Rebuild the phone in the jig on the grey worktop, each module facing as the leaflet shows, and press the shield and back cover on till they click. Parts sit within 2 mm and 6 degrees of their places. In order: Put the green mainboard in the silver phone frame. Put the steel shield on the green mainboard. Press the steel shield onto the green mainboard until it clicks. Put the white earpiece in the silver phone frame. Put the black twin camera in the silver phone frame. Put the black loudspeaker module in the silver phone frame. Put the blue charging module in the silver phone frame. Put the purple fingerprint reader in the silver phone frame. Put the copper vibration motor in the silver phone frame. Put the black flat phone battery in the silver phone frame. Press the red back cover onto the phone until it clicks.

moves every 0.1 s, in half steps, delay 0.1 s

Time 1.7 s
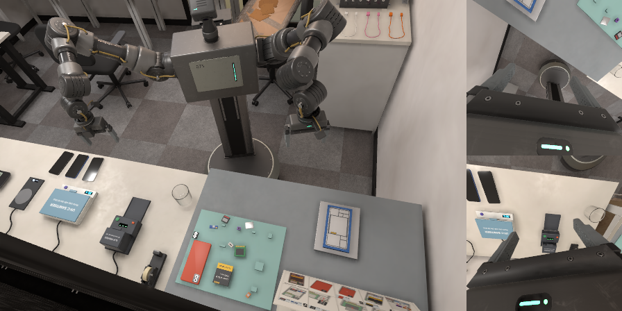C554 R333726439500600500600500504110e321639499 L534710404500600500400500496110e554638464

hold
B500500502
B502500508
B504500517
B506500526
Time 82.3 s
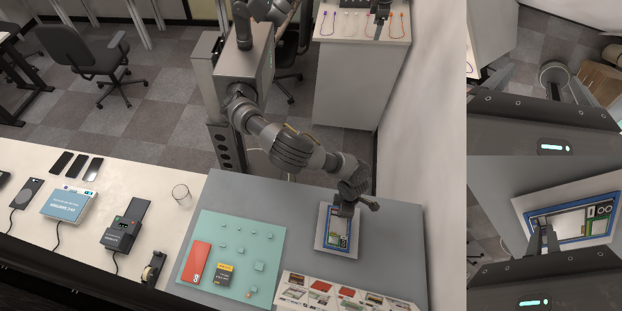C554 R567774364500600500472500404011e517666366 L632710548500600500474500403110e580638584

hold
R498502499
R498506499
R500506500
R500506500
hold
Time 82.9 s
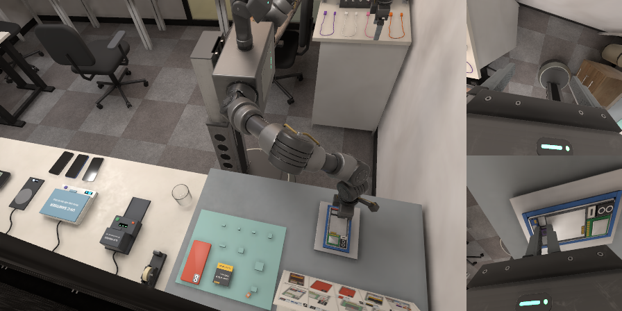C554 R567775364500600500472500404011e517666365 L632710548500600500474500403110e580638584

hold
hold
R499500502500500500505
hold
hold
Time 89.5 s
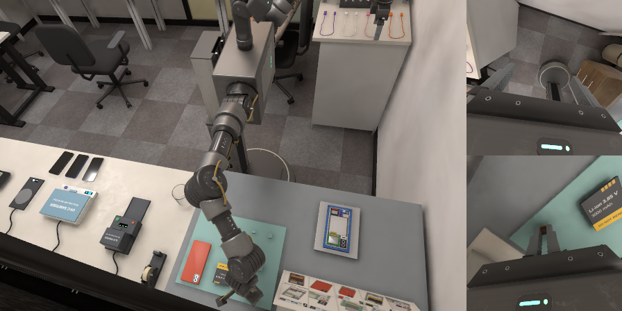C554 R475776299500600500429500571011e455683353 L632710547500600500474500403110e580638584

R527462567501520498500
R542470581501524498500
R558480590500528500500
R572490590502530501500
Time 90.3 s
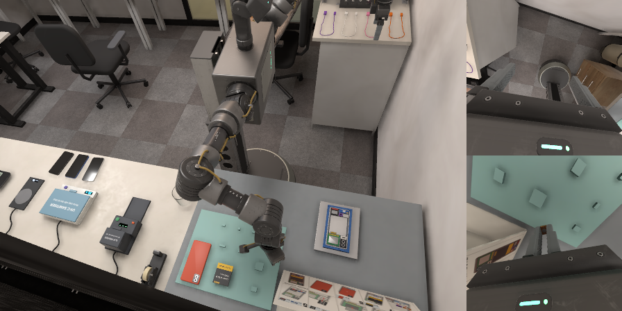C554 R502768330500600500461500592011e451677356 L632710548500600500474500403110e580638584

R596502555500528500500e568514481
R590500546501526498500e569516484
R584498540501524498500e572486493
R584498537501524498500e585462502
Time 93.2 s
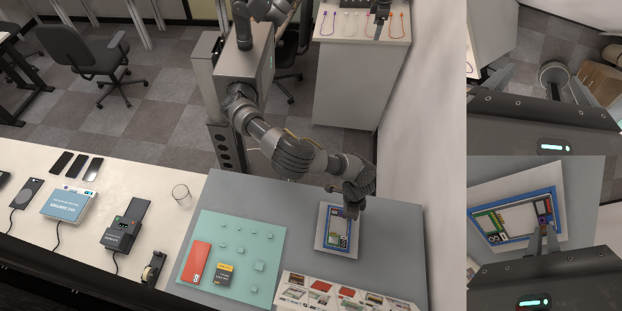C554 R570774363500600500528500596011e518671364 L632710548500600500474500403110e580638584

R500504500
hold
hold
R500500500
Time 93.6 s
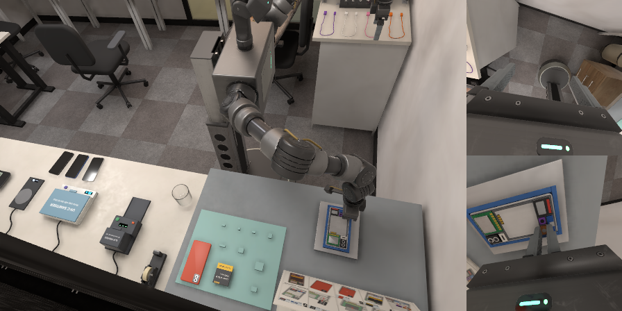C554 R570775363500600500528500596011e518671364 L632710548500600500474500403110e580638584

R500500500500500500505
hold
hold
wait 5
R500490500
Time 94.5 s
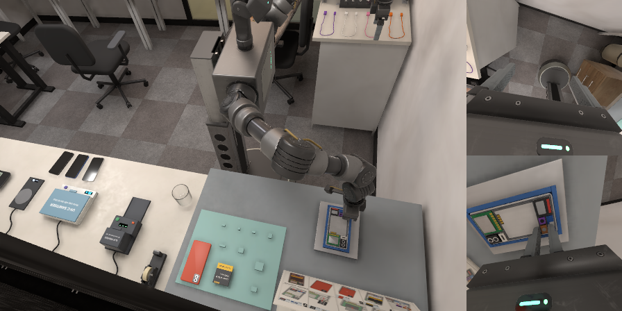C554 R570775363500600500528500596016e518671364 L632710548500600500474500403110e580638584

R496482499
R484478494500496500500
R469478489500490500540
R453476480501482498540
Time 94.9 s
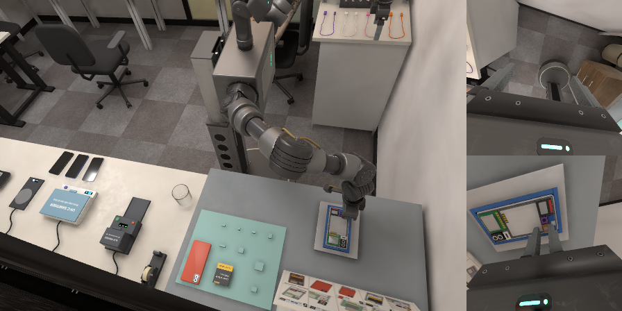C554 R569772362500600500527500596016e516669364 L632710548500600500474500403110e580638584

R436478474500474500540
R415486465500468500540
R401494457500462500531
R393500455502460501500
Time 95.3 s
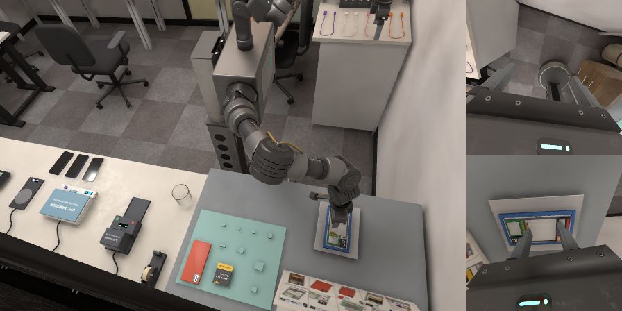C554 R555768356501600500508500600057e503667359 L632710548500600500474500403110e580638584

R393500455499460502500
R395500456499460502500
R395500456499460502500
R396500457499460502500e393534491
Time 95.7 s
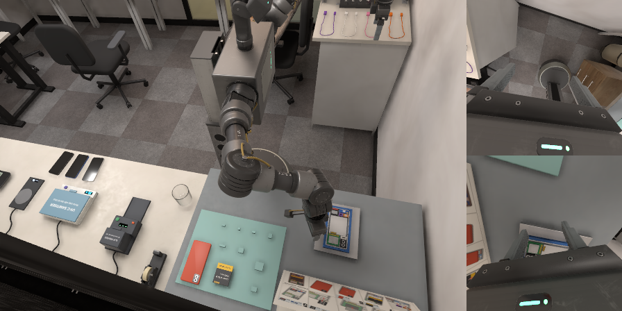C554 R533768348501600500480500598067e481670354 L632710548500600500474500403110e580638584

R396500457499460502500e408508504
R396500457499460502500e421478517
R393498455499460502500e433460525
R390498455499460502500e439456529
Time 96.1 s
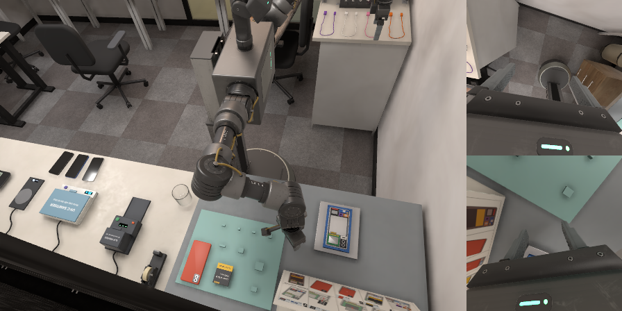C554 R510769338500600500450500586067e458671356 L631710548500600500474500403110e580638584

R393498455499460502500
R391500454499460502500
R391498454500460500500
R393498455500460500500
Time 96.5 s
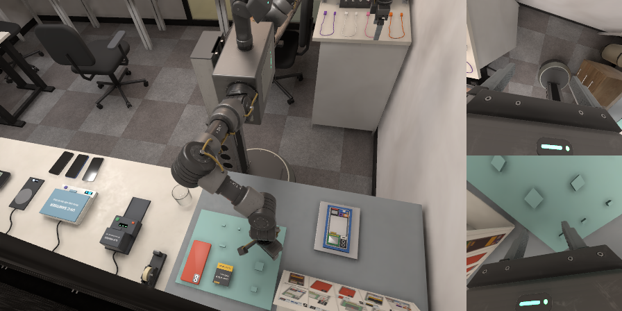C554 R488769329500600500428500569067e448663362 L632710548500600500474500403110e580638584

R394498457500458500500
R396500457499458502500
R396502457499460502500
R404510460499464502500
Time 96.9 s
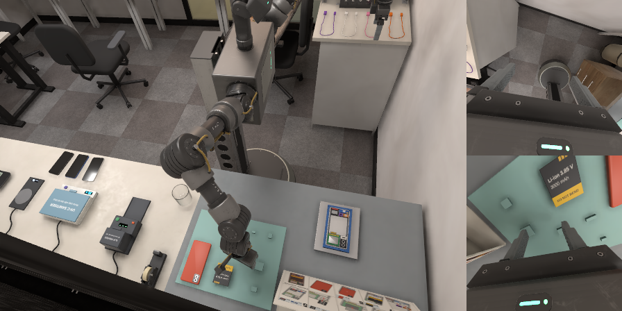C554 R470769322500600500413500549067e444660365 L631710548500600500474500403110e580638584

R420516465500470500500
R442520475500478500500
R457520481500484500500
R477518492500490500500
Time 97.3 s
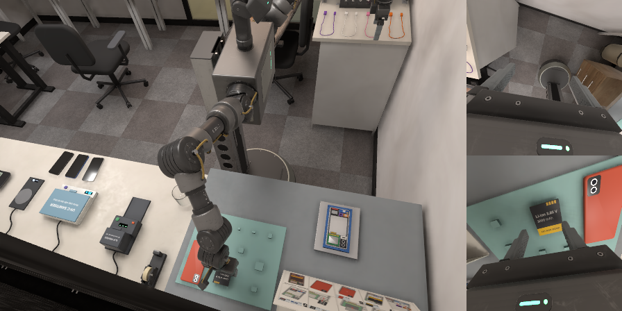C554 R454772315500600501405500530067e442662365 L631710548500600500474500403110e580638584

R492516497
R500510500
R500504500
hold
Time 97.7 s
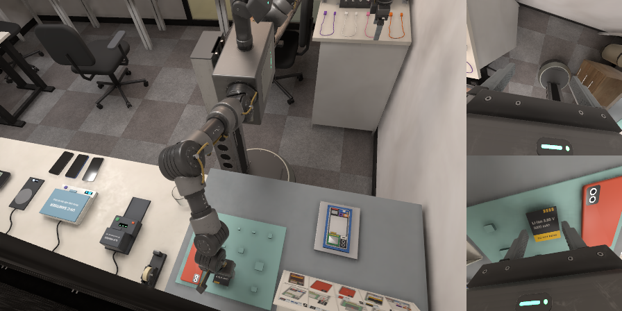C554 R453775315500600501404500528067e442663364 L632710548500600500474500403110e580638584

hold
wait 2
R500506500
R500514500
R499518502
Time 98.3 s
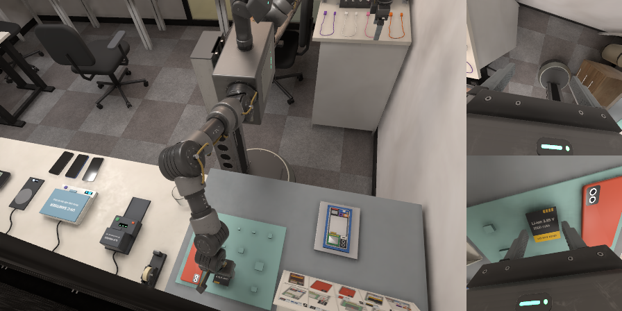C554 R453775315500600501404500528067e442664364 L632710548500600500474500403110e580638584

R500514500498500499500
R500510500
hold
hold
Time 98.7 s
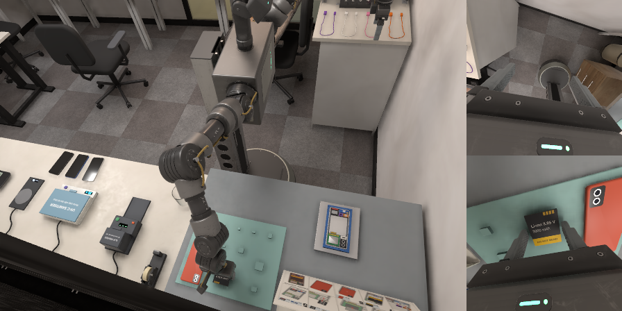C554 R453778315500600500404500528067e442666363 L632710548500600500474500403110e580638584

hold
R500500500499500502488
hold
hold
hold
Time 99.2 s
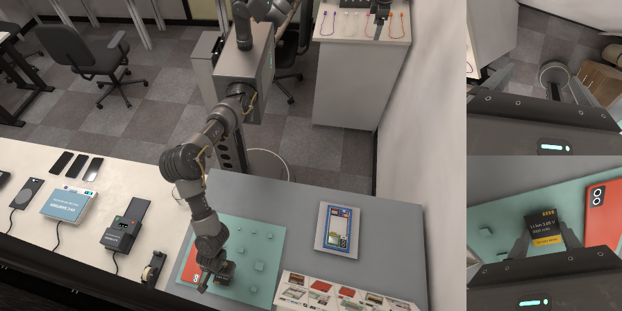C554 R453778315500600499404500528058e442666363 L632710548500600500474500403110e580638584

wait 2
R499490502
R502480501
R513470506
R530468513
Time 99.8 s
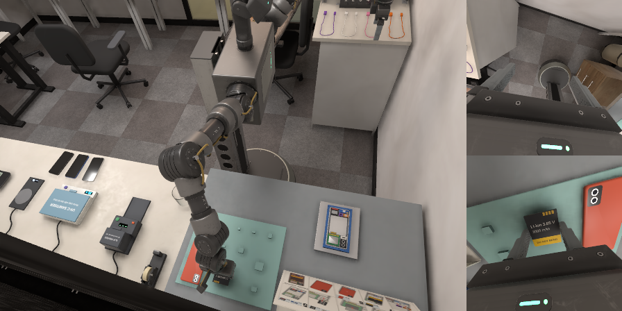C554 R453775315500600499404500528058e442663364 L631710548500600500474500403110e580638584

R550466519
R566470523
R587478532
R600488538
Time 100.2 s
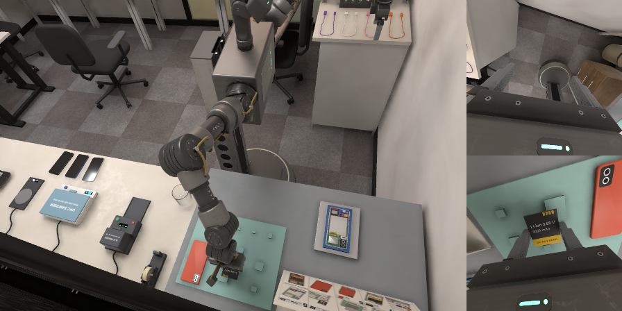C554 R464770319500600499404500528058e444659365 L632710548500600500474500403110e580638584

R607494541
R609498539
R610500540
R609500542
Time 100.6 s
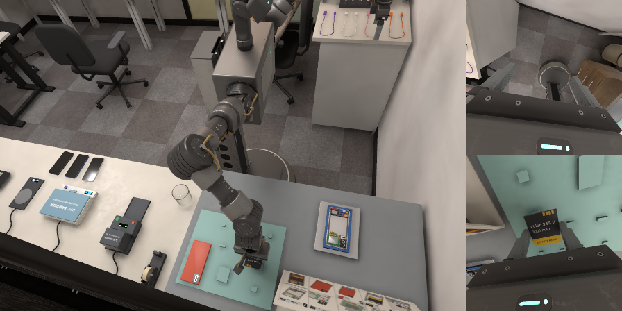C554 R488769327499600499404500528058e452660362 L632710548500600500474500403110e580638584

R607500541
R607500541
R607500541e563522478
R609500539e574516483
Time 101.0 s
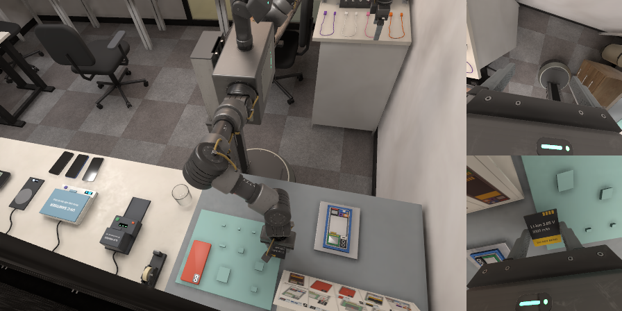C554 R507769334499600499404500528058e459664358 L632710548500600500474500403110e580638584

R609498539501500498500e584506489
R610498540e593498498
R610496540
R610498540
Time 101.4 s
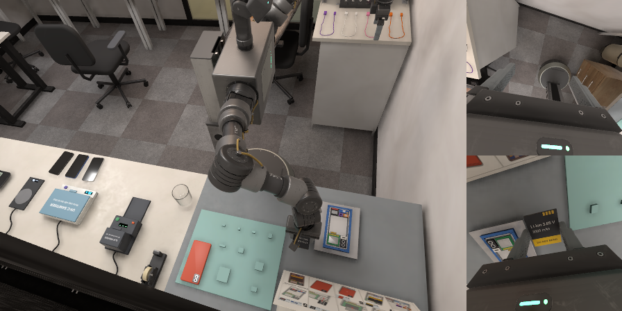C554 R528769342499600500404499528058e476665356 L632710548500600500474500403110e580638584

R610498540
R607500541
R598506537
R581512530
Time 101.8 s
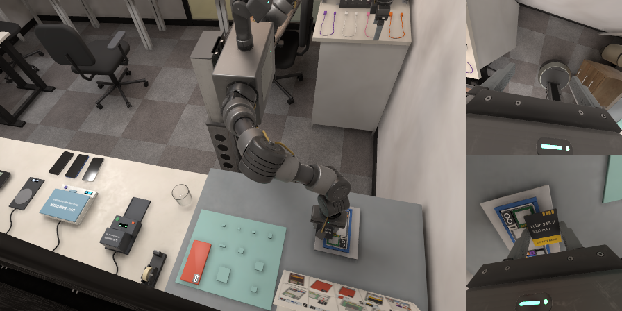C554 R550769350499600500404499528058e497663359 L632710548500600500474500403110e580638584

R559516520
R542516513
R522516507
R508514503
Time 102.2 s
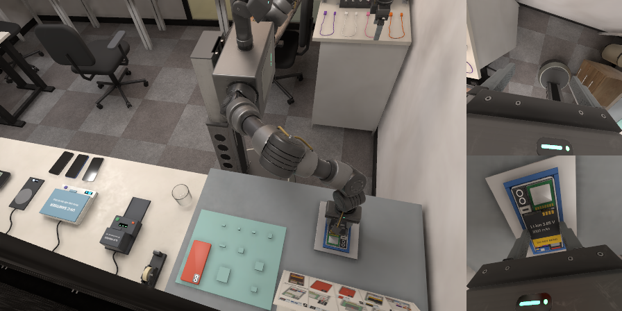C554 R561773354500600500404500528058e511665363 L632710548500600500474500403110e580638584

R500508500
hold
hold
hold
hold
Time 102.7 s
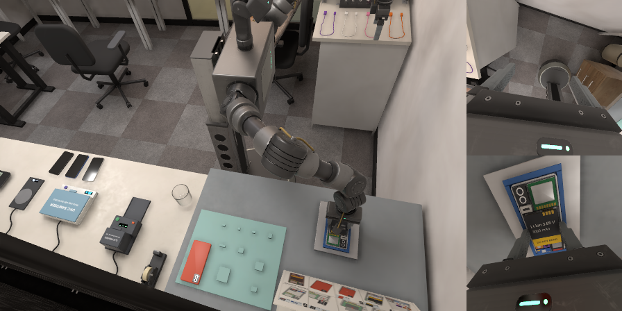C554 R562774354500600500404500528058e512666363 L632710548500600500474500403110e580638584

R500504500
R500508500500502500500
R500508500
R500506500
R499504502
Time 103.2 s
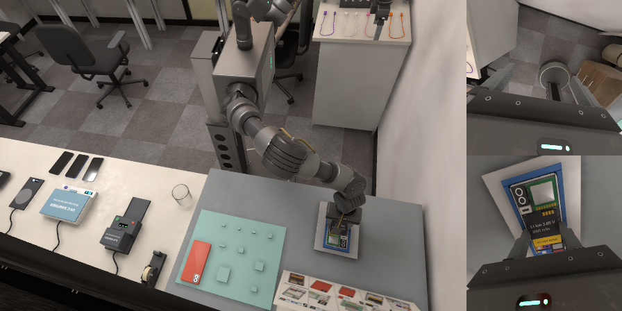C554 R562775354500600500404500529058e512667363 L632710548500600500474500403110e580638584

hold
R500502500
R500502500500500500510
R500500500500500500505
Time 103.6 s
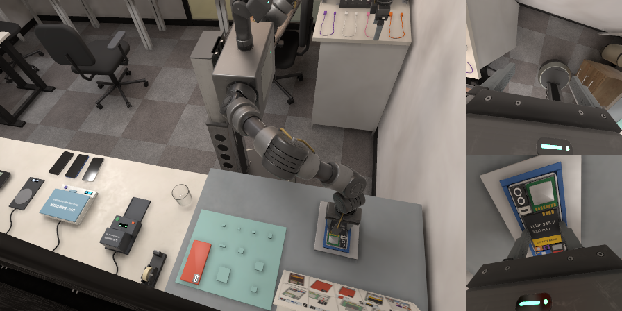C554 R562776354500600500404500529058e512667363 L632710548500600500474500403110e580638584

hold
hold
hold
hold
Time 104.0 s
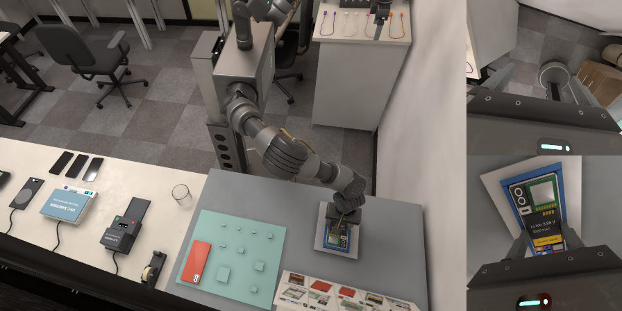C554 R562776354500600500404500529063e513667363 L632710548500600500474500403110e580638584

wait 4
R500490500
R497480501
R485474497
R468474493500500500519
R449476490
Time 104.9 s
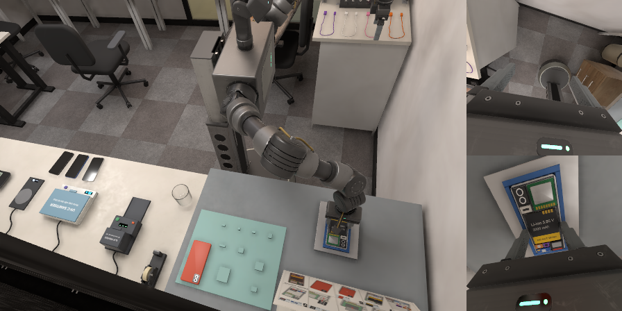C554 R561773354500600500404500529063e511665363 L632710548500600500474500403110e580638584

R430476486
R410484480
R395492477
R387500477
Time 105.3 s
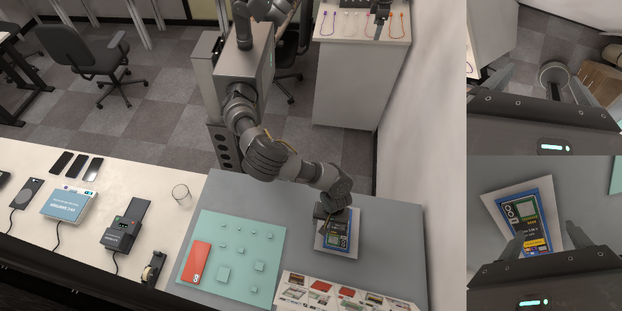C554 R548768351500600500404500529082e497663359 L632710548500600500474500403110e580638584

R387500477
R387500477
R387500477e392514500
R389500478e403496512
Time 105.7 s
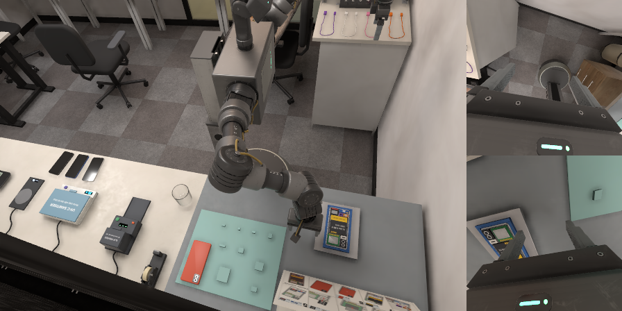C554 R523768346501600500404501529082e467667356 L632710548500600500474500403110e580638584

R386500479e415478522
R385500478
R385500478
R386498476
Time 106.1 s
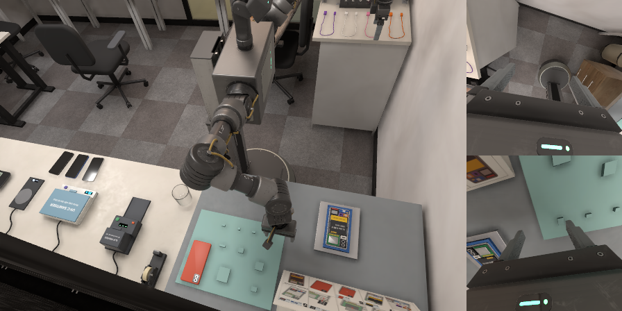C554 R503769343501600500404501529082e454664359 L632710548500600500474500403110e580638584

R386498476
R389498476
R387500477
R387500477
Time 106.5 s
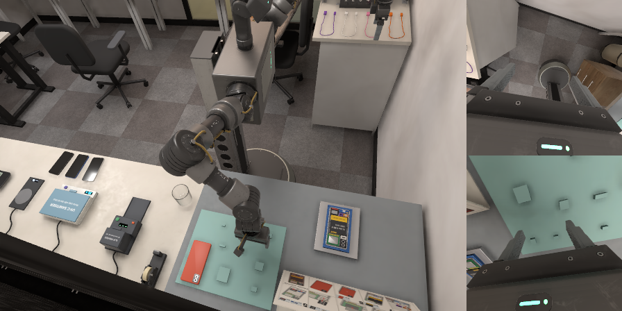C554 R480769338500600500404500529082e443657367 L632710548500600500474500403110e580638584

R387500477
R389498476
R387500477
R389502478
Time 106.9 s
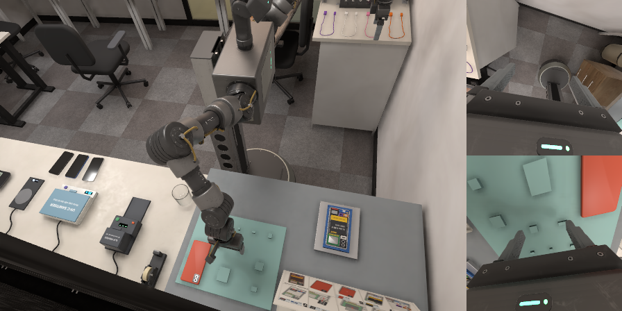C554 R458769334500600500404500529082e435654373 L632710548500600500474500403110e580638584

R392506478
R402514480
R420522482
R441526487499498502500
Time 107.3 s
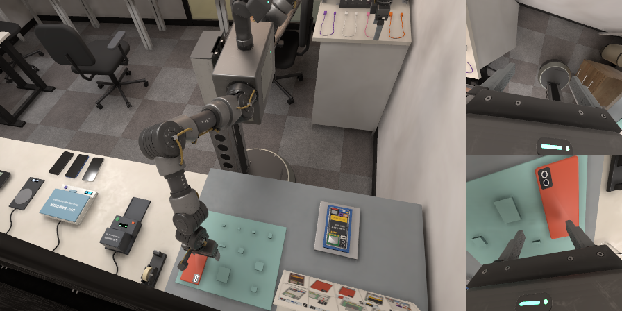C554 R434771329500600500404500529082e428656375 L631710548500600500474500403110e580638584

R458524491
R476520496
R491516499
R500510500
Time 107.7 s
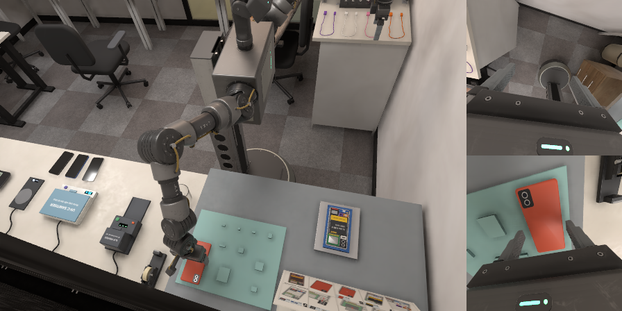C554 R427775328500600500404500528082e427659374 L632710548500600500474500403110e580638584

hold
R500500500
hold
hold
R500506500
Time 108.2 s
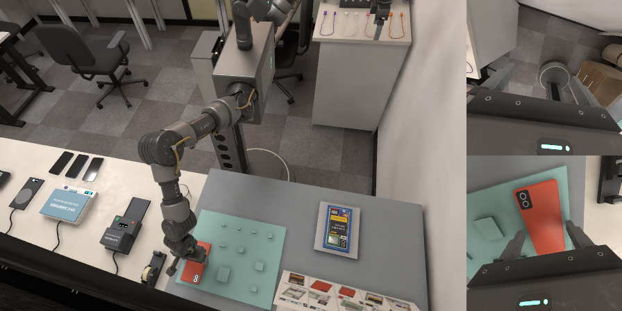C554 R426776328500600499404500528082e427660374 L632710548500600500474500403110e580638584

R500512500
R500516500
R498516499
R499512502
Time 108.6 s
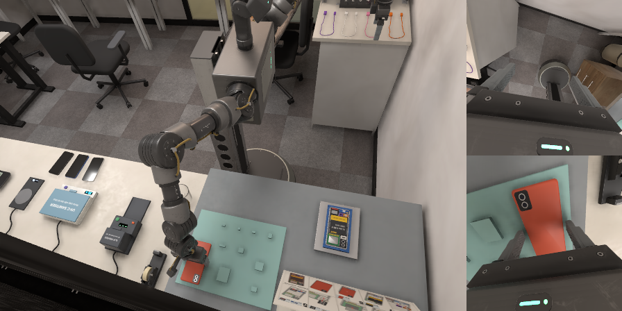C554 R426779328500600499404500528082e427662373 L632710548500600500474500403110e580638584

hold
hold
hold
R500500500500502500480
hold
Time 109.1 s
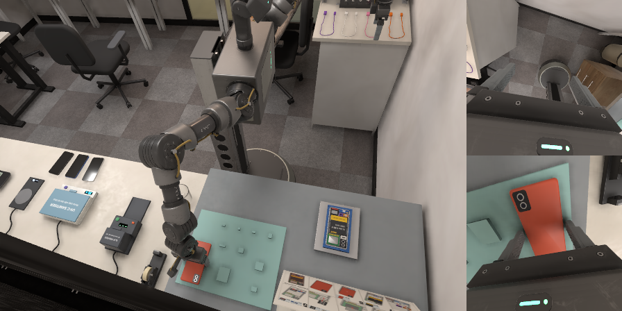C554 R426780328500600499404500528082e427663373 L632710548500600500474500403110e580638584

hold
hold
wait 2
R500490500
R502480501
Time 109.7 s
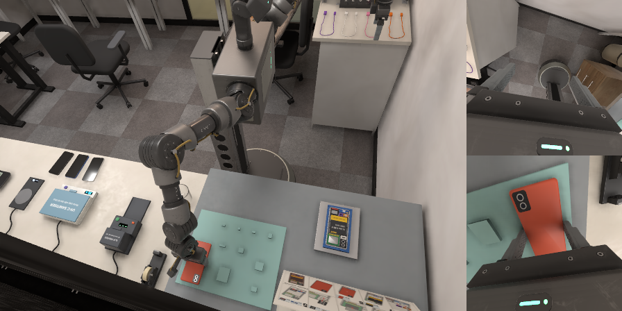C554 R426780328500600500404500529073e427662373 L632710548500600500474500403110e580638584

R514468504
R528464512
R548462518
R566464523
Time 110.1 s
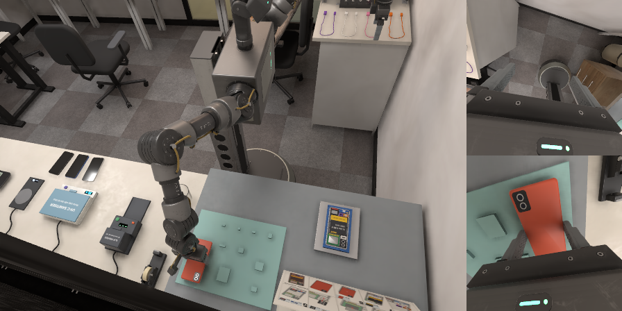C554 R429774329500600499404500529073e427658375 L631710548500600500474500403110e580638584

R586472526
R600482531
R609492532
R611498529
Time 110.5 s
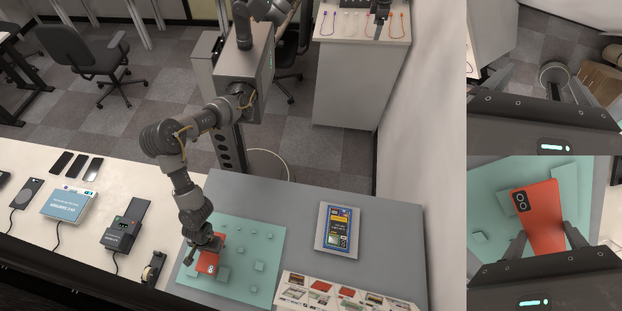C554 R445769334499600499404500529073e431653376 L632710548500600500474500403110e580638584

R610500526
R611500524
R610500523
R611502522
